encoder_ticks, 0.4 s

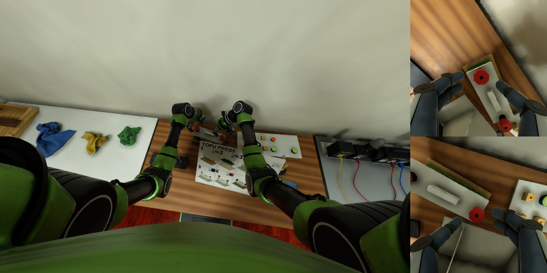R joints -11 20 76 40 -97 86, 569 -56 141, 4 1 -100, 31 -95 0, 53, tips 0 -38 145, 12 32 146, -12 34 147. L joints -7 13 85 26 -65 136, 608 116 143, 4 1 -100, 69 -72 2, 56, tips 0 39 145, 12 -34 147, -12 -35 146. Torso joints 829. Base. Camera 102 7 956, 47 5 -88, 10 -99 0
1926,2272,2911,2506,945,3032,53,0,-38,145,12,32,146,-12,34,147,1968,2201,3012,2339,1305,3593,56,0,39,145,12,-34,147,-12,-35,146,829,0,0,2048

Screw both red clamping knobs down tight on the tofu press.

1988,2119,3184,2544,956,2941,60,0,-39,145,12,38,146,-12,38,147,1973,2083,3242,2249,1332,3536,60,0,40,146,12,-38,147,-12,-38,146,829,0,0,2048
